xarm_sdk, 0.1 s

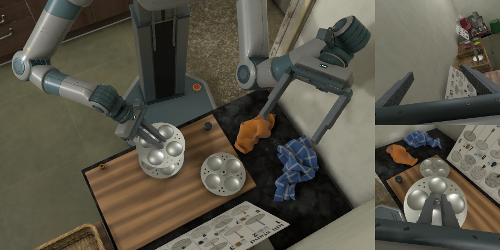R 489 -175 179, 42 54 -73, 79 -61 0, 17. L 707 77 600, 56 -77 -29, -81 -44 -40, 128. Camera 973 -290 1355, -40 17 -90, 31 95 4
right.set_servo_cartesian([489.3, -175.1, 178.5, 179.8, -43.1, 52.4])
right.set_gripper_position(114)
left.set_servo_cartesian([706.6, 77.4, 599.6, -126.6, -60.5, -111.2])
left.set_gripper_position(850)

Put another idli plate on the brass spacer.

right.set_servo_cartesian([489.1, -174.6, 171.5, 179.9, -42.0, 52.3])
right.set_gripper_position(1)
left.set_servo_cartesian([706.6, 77.5, 599.6, -126.5, -60.5, -111.3])
